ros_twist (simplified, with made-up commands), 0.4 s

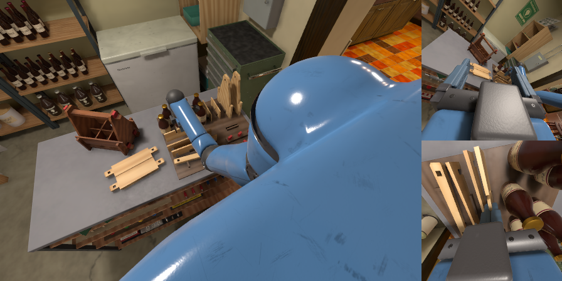R 572 -346 125, 1 -1 -100, 94 -34 1, 5. L 313 343 444, 86 -50 -13, -36 -76 53, 94. Base. Camera 78 -50 878, 37 -39 -84, -72 -69 0

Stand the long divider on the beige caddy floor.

right_twist: {linear: {x: 0.084, y: 0.230, z: -0.011}, angular: {x: 0.01, y: -0.02, z: 0.10}}
right_gripper: {position: 0.000}
left_twist: {linear: {x: 0.000, y: 0.000, z: 0.000}, angular: {x: 0.00, y: 0.00, z: 0.00}}
left_gripper: {position: 0.094}
cmd_vel: {linear: {x: 0.000, y: 0.000}, angular: {z: 0.000}}
